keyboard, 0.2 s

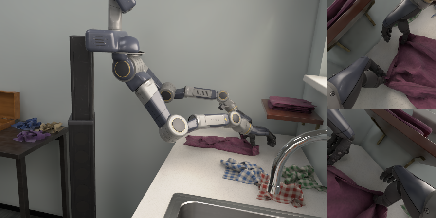R 496 496 1280, 41 91 10, 88 -42 21, 52, tips 15 13 124, 21 80 125, 4 81 125, -12 81 122, -28 82 109. L 447 504 1436, 12 99 -7, -86 14 48, 0, tips 14 -39 126, 22 -52 126, 5 -53 126, -13 -47 122, -28 -49 110. Base. Camera 1442, 1 25 97, 100 -5 0

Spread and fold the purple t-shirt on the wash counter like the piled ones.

R> a6 r6 w1 j1
